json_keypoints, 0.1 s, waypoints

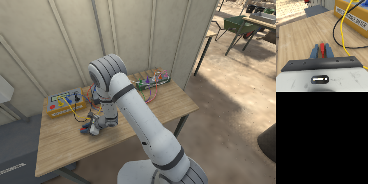R 401 445 15, 7 86 -50, 100 -9 0, 24. Base. Camera 4 143 732, 69 -7 -72, -9 -100 0
{"arm": {"points": [392.4, 341.8, 75.6, 379.5, 447.1, 15.2, 423.3, 443.3, 15.2]}, "base": [0.0, 0.0, 0.000]}

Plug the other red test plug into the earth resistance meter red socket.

{"arm": {"points": [392.2, 342.6, 73.7, 391.2, 446.8, 13.3, 411.1, 445.0, 13.3]}, "base": [0.1, 0.0, 0.001]}
